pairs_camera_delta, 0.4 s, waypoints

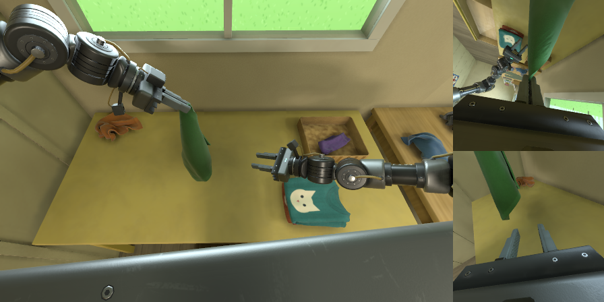R 112 35 700, -83 -10 55, 42 -76 49, 38. L -110 -117 508, 74 31 60, -15 -79 59, 3. Base. Head -6 57. Camera 1603, 0 -54 -84

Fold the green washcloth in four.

R: position x=-23 y=-15 z=+3 rotation rx=+1.7 ry=-4.2 rz=+0.7 | L: position x=+0 y=+0 z=+0 rotation rx=+0.1 ry=+0.0 rz=+0.1 grip=-1 | base forward=+0 left=+0 turn_left=+0.0 | head pan=+0.1 tilt=-0.1
